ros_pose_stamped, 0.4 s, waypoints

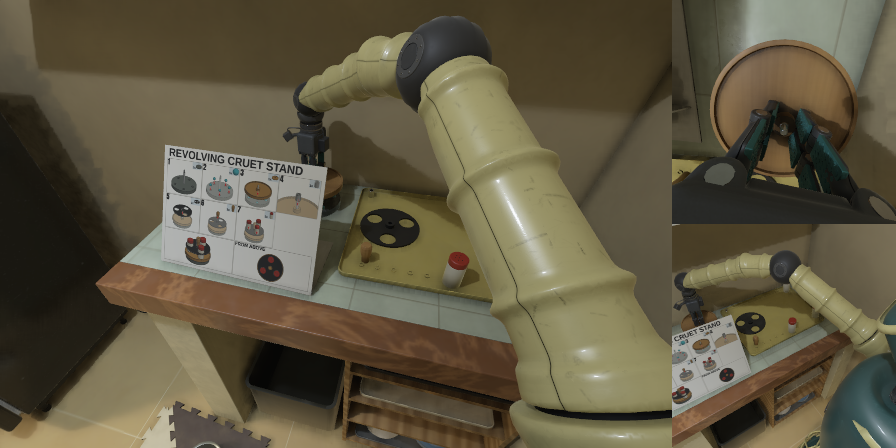R 971 -46 105, 0 0 -100, 85 -53 0, 25. Base. Camera 135 -11 597, 76 -10 -64, -12 -99 0
pose: {position: {x: 0.9710, y: -0.0459, z: 0.1048}, orientation: {x: -0.875, y: -0.483, z: 0.000, w: 0.002}}
gripper: {position: 0.0253}
base: {forward: 0.0000, left: 0.0000, turn_left: 0.000}

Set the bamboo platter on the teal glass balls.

pose: {position: {x: 0.9709, y: -0.0462, z: 0.0646}, orientation: {x: -0.875, y: -0.483, z: -0.001, w: 0.001}}
gripper: {position: 0.0149}
